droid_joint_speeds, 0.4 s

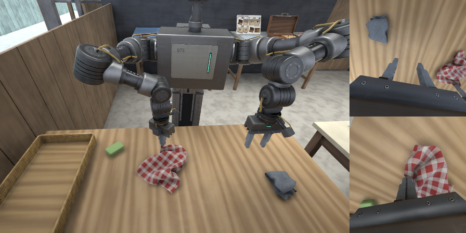R joints 101 17 -117 128 -64 -7 -130, 388 -130 83, 1 3 -100, 54 84 3, 2. L joints 117 30 -117 111 -70 18 -5, 500 230 212, 0 0 -100, 12 -99 0, 50. Torso joints 729. Base. Camera 966 -69 683, -79 -1 -61, -3 100 3

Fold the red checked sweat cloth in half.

[0.47, 0.09, 0.24, -0.06, -0.10, 0.65, 0.87, 1.00, 0.01, 0.00, 0.00, 0.00, 0.00, 0.00, 0.00, 0.54, -0.002, 0.000, 0.000, 0.000]
